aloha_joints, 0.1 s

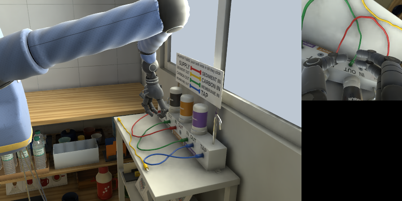R joints 110 26 -117 110 -64 2 70, 751 -70 108, 16 3 -99, -20 98 0, 20, tips 0 -22 158, 15 21 160, -15 21 160. Torso joints 576. Base. Camera 110 -1188 641, 45 83 -33, 88 -48 0
[1.915, 0.461, -2.048, 1.920, -1.117, 0.028, 1.228, 0.13, 0.000, -0.022, 0.158, 0.015, 0.021, 0.160, -0.015, 0.021, 0.160, 0.576, 0.000, 0.000, 0.000]

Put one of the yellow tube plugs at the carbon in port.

[1.925, 0.419, -2.041, 1.990, -1.070, -0.062, 1.149, 0.13, 0.000, -0.023, 0.158, 0.015, 0.021, 0.160, -0.015, 0.021, 0.160, 0.576, 0.000, 0.000, 0.000]
